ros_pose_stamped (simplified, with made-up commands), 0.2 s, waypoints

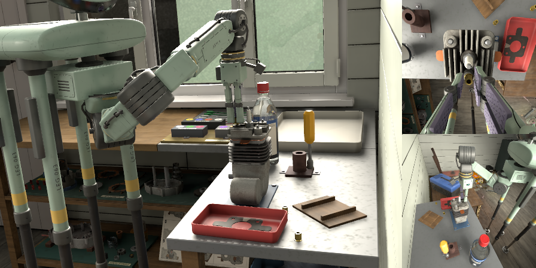R 513 204 234, 0 0 -100, 40 -92 0, 20. Base. Camera 1313 -813 536, -65 71 -26, 75 66 -8
pose: {position: {x: 0.5134, y: 0.2037, z: 0.2344}, orientation: {x: -0.979, y: -0.204, z: -0.001, w: 0.000}}
gripper: {position: 0.0196}
base: {forward: 0.0000, left: 0.0000, turn_left: 0.000}

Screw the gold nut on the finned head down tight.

pose: {position: {x: 0.5129, y: 0.2045, z: 0.2345}, orientation: {x: -0.921, y: -0.390, z: -0.001, w: 0.000}}
base: {forward: -0.0001, left: 0.0000, turn_left: 0.000}
